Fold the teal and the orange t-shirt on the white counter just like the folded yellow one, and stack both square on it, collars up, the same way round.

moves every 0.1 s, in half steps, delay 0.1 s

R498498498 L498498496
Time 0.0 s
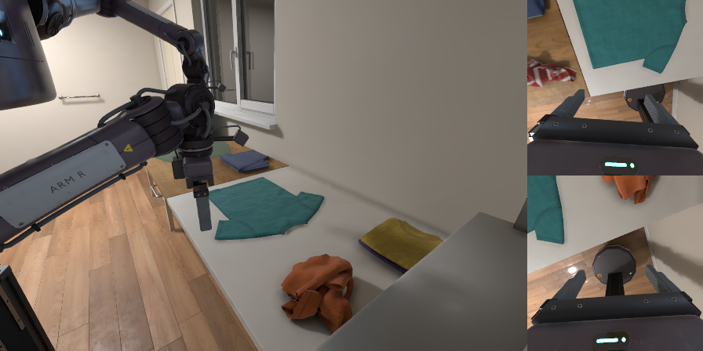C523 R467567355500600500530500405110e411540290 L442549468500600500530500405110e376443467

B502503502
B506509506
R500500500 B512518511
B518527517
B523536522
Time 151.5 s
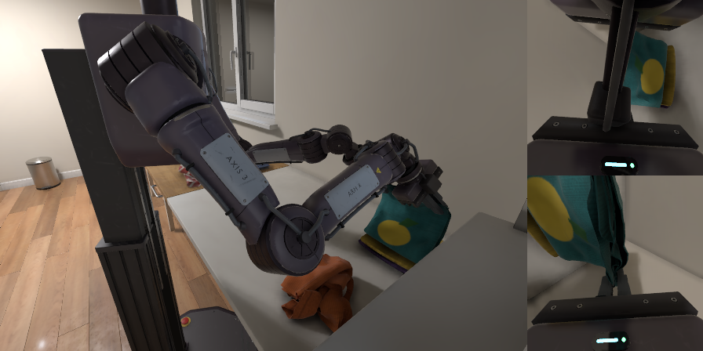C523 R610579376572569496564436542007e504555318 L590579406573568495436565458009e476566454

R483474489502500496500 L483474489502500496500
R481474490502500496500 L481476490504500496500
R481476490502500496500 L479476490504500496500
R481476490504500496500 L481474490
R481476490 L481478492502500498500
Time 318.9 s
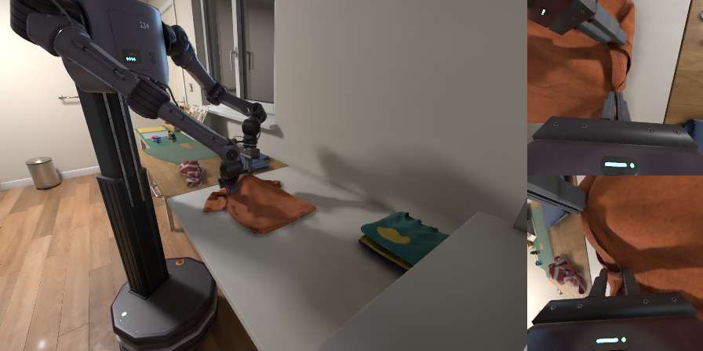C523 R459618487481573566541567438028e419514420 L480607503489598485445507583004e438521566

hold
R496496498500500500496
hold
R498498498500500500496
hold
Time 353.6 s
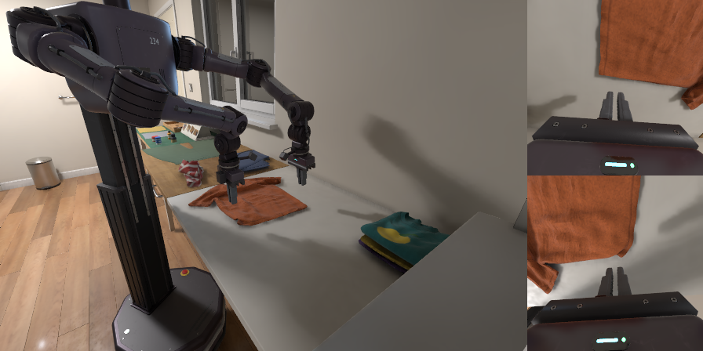C523 R471604433502600501556500417007e437510371 L538604469512599508445500583008e493498516

hold
hold
hold
L496496502
hold
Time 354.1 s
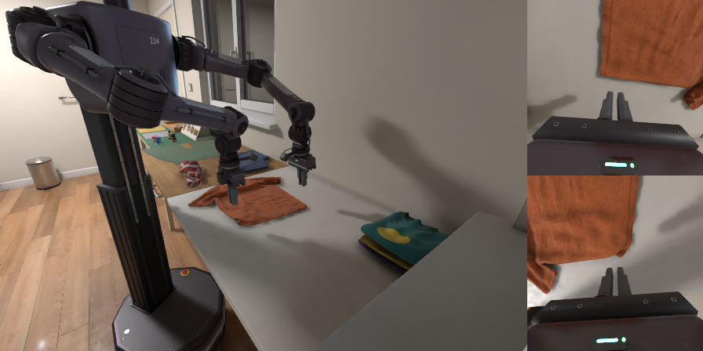C523 R472604432502600502555500417007e437510370 L539604469512599508445500583008e493498516

R498504498 L498504498
R498518496e500518502 L498518498e501522490
R498536498e500536502 L496534498e501538492
R496544498e500544502 L496544498e501546492
R498542500e500542502 L498542498e501546492
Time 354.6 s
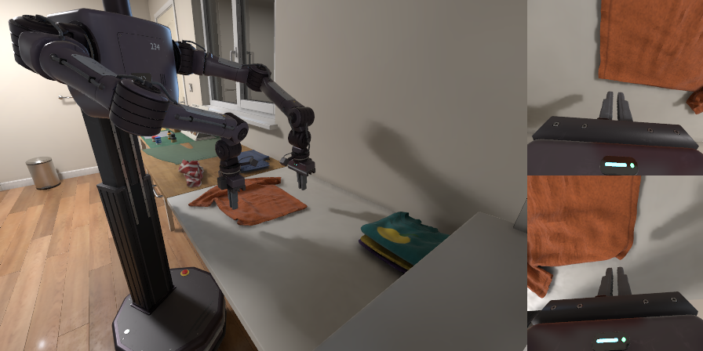C523 R472610432502600502555500417007e436515371 L539610469512599508445500583008e493502515

R498536500e502540502 L496534500e502542496
R496522500e502530500 L496520500e502530498
hold
R498498498
hold
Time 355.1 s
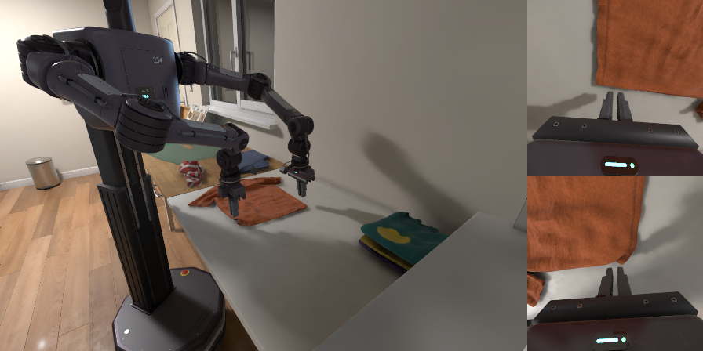C523 R472616432502600502556500417007e437523370 L539616469512599508445500583008e493510516

hold
hold
R509506491502500498500 L497504484502500496500
R519514484504500496500 L497510470503500494500
R517518484503500494500 L497516468505500493500
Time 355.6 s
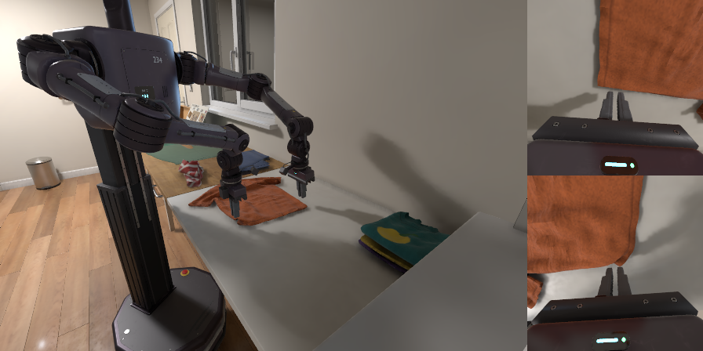C523 R474618431503600502555500417007e436523370 L538617467513599509445500583008e493511515

R511520491 L496520474505500493500
R508524495502500498500 L495526484503500494500
R504526500 L495528492
R500516500 L496518498
R498504500
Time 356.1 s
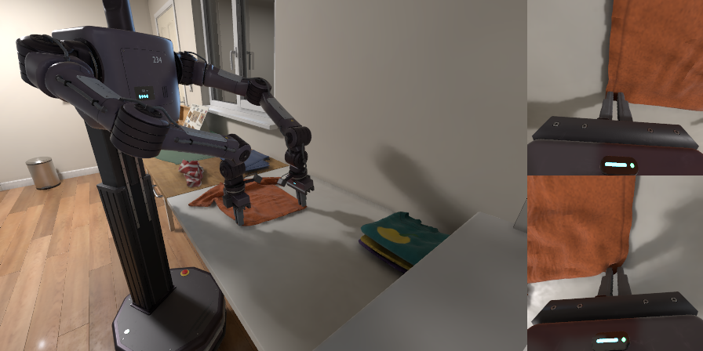C523 R477624429505600504556500417007e435525370 L538624461517598512445500583008e493515507

hold
hold
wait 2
L500496498
hold
hold
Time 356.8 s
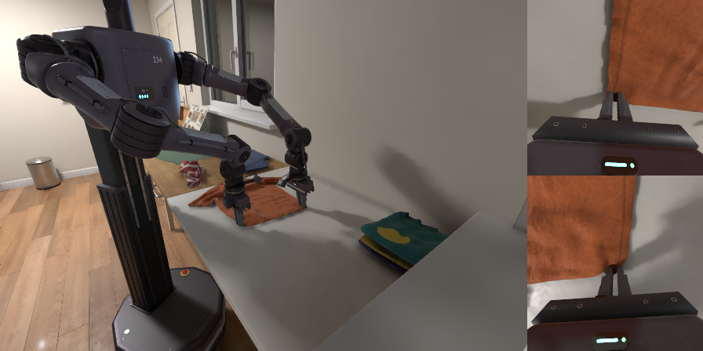C523 R477624429505600504556500417007e435526370 L538624461518598512445500583008e493516506

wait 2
R498500500 L496500500
R498502500 L498504500
L498504500
R498502498 L498502500
R498504498 L498502500
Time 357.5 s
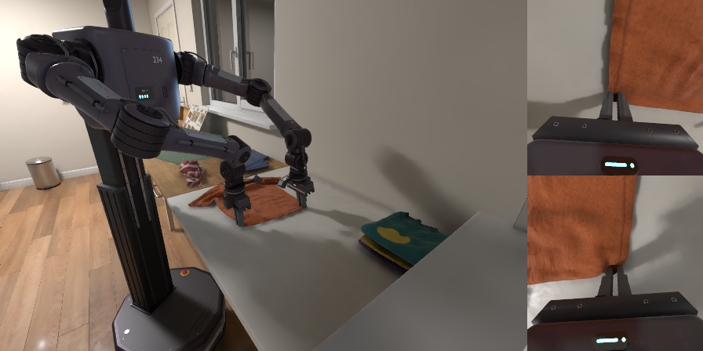C523 R477625430505600504556500417007e435526370 L539625461518598512445500583008e493516506

hold
R496500500
R496502500 L498500500
hold
hold
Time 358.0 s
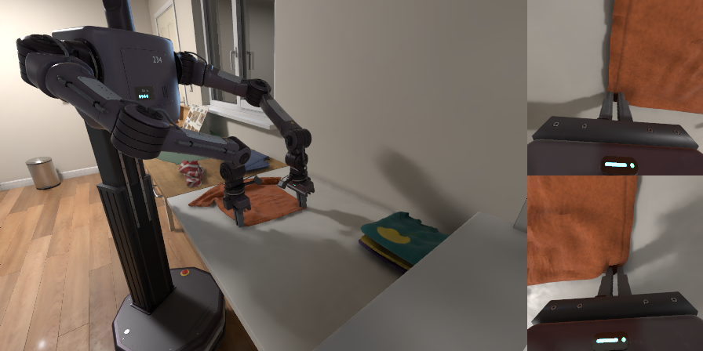C523 R476626430505600504556500417007e435526370 L539625461518598512445500583008e492516506

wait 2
R500500498
R500502496 L498500500
R500504496 L500502498
R501504492 L501500494
R505506486 L503500492
R508504481 L507502489
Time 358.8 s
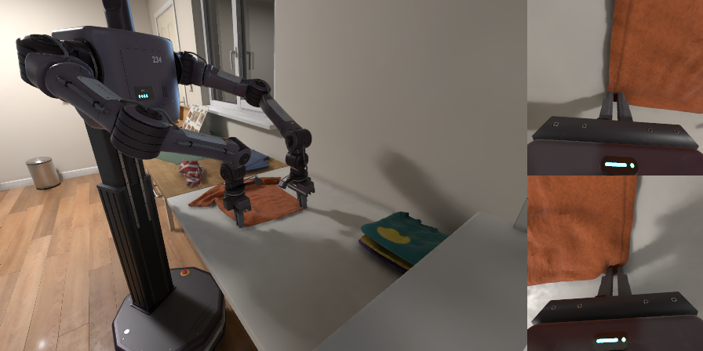C523 R477626429505600504556501417008e435527370 L539625461518598512445500583008e492516505

R508504477 L509502489
R510504475 L511502487
R510504473 L513502487
R512504473 L513502485
R511504471 L513502485
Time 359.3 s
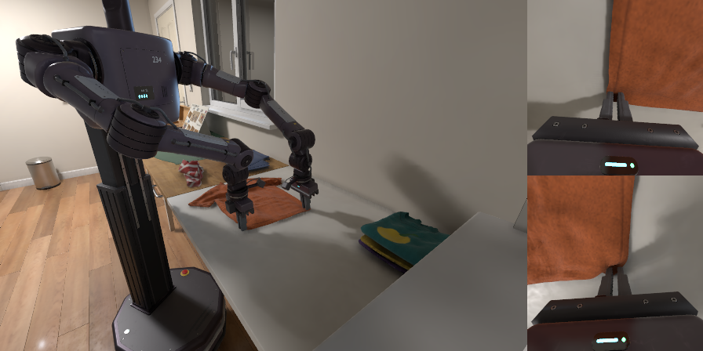C523 R480626424505600505556501417008e434526368 L542626458518598512445500583008e492517500

R513504469 L515502483
R515504467 L515502483
R515504467 L515502483
R513504467 L515502483500500500500
R513504467 L515502483
